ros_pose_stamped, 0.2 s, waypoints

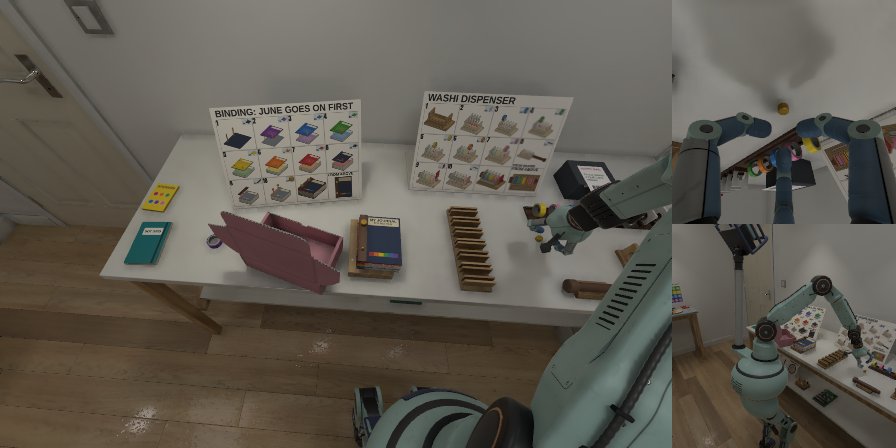R 453 -389 62, 32 -24 -92, 94 19 28, 31, tips 0 -24 133, 21 12 133, -20 11 133. Base. Head 0 56. Camera 42 210 726, 56 0 -83, -1 -100 0
pose: {position: {x: 0.4530, y: -0.3890, z: 0.0617}, orientation: {x: 0.637, y: 0.744, z: 0.013, w: 0.200}}
gripper: {position: 0.0308}
thumb: {thumb_x: 0.0000, thumb_y: -0.0236, thumb_z: 0.1327}
index: {index_x: 0.0205, index_y: 0.0117, index_z: 0.1328}
middle: {middle_x: -0.0200, middle_y: 0.0114, middle_z: 0.1326}
base: {forward: 0.0000, left: 0.0000, turn_left: 0.000}
head: {pan: -0.007, tilt: 0.980}

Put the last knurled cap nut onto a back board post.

pose: {position: {x: 0.4595, y: -0.3924, z: 0.0486}, orientation: {x: 0.666, y: 0.735, z: 0.011, w: 0.128}}
gripper: {position: 0.0214}
thumb: {thumb_x: 0.0000, thumb_y: -0.0206, thumb_z: 0.1312}
index: {index_x: 0.0160, index_y: 0.0097, index_z: 0.1308}
middle: {middle_x: -0.0165, middle_y: 0.0094, middle_z: 0.1306}
base: {forward: -0.0002, left: 0.0001, turn_left: 0.000}
head: {pan: -0.006, tilt: 0.979}
